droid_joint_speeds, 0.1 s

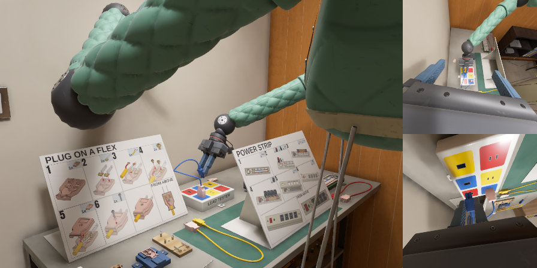R joints 24 68 -56 96 105 -44 -71, 641 -452 111, 18 59 -79, -96 29 0, 20. L joints 59 -2 -50 80 90 -86 131, 729 -334 528, -39 -68 -62, -88 48 2, 110. Torso joints 944. Base. Camera 74 627 517, 46 -86 -21, -88 -47 0

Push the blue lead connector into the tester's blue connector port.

[-0.03, -0.07, -0.01, -0.08, -0.01, 0.02, -0.06, 1.00, 0.00, 0.00, 0.00, 0.00, 0.00, 0.00, 0.00, 0.00, 0.000, 0.000, 0.000, 0.00]
